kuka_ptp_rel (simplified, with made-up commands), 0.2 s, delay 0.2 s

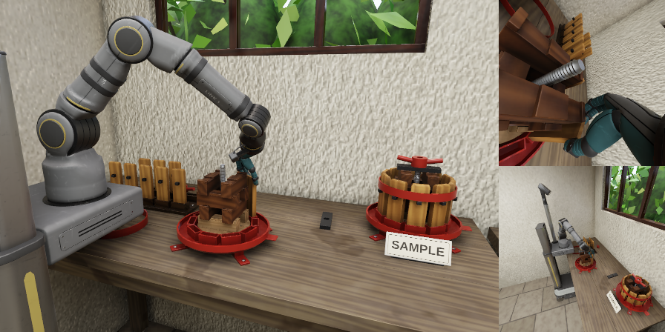R joints 80 35 19 98 38 56 -144, 347 -337 164, 26 -20 -95, 65 76 1, 38, tips 12 13 105, 20 67 105, 5 61 105. Torso joints 582. Base. Camera -503 -668 444, 90 35 -26, 37 -93 0

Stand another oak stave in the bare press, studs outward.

PTP_REL {A1 0.14, A2 -2.10, A3 0.04, A4 -0.08, A5 -0.14, A6 1.74, A7 1.37}
GRIP(53.6)
SET_thumb({thumb_x -0.1, thumb_y -4.4, thumb_z 0.0})
SET_index({index_x 0.0, index_y 6.2, index_z -0.1})
SET_middle({middle_x 0.0, middle_y 7.6, middle_z 0.0})
